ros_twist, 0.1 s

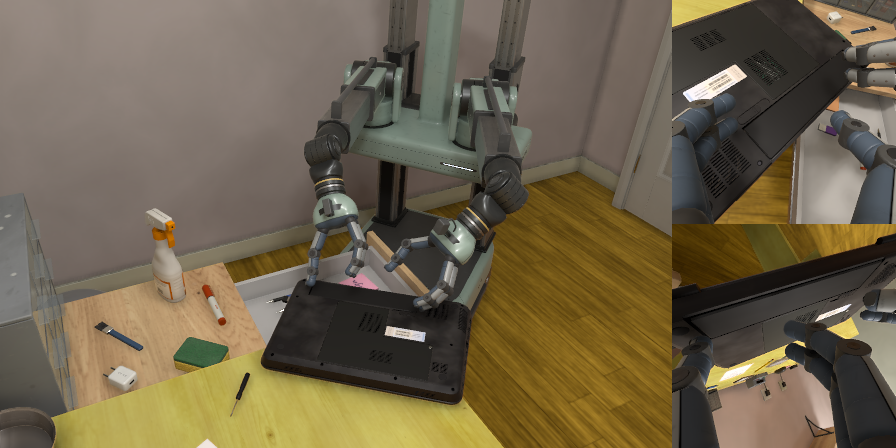R 851 140 316, 56 51 -65, -35 86 37, 66, tips 0 -75 146, 12 8 147, -12 8 147. L 830 256 312, 59 -51 -63, -54 -83 16, 84, tips 0 51 145, 12 -50 146, -12 -50 146. Camera 1652 529 1000, -74 -38 -55, -46 89 1

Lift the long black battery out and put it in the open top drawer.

right_twist: {linear: {x: -0.002, y: 0.013, z: -0.016}, angular: {x: 0.00, y: 0.00, z: 0.00}}
right_gripper: {position: 0.065}
right_thumb: {thumb_x: 0.000, thumb_y: 0.000, thumb_z: 0.000}
right_index: {index_x: 0.000, index_y: 0.000, index_z: 0.000}
right_middle: {middle_x: 0.000, middle_y: 0.000, middle_z: 0.000}
left_twist: {linear: {x: -0.002, y: -0.014, z: -0.031}, angular: {x: 0.00, y: 0.00, z: 0.00}}
left_gripper: {position: 0.086}
left_thumb: {thumb_x: 0.000, thumb_y: 0.000, thumb_z: 0.000}
left_index: {index_x: 0.000, index_y: 0.000, index_z: 0.000}
left_middle: {middle_x: 0.000, middle_y: 0.000, middle_z: 0.000}
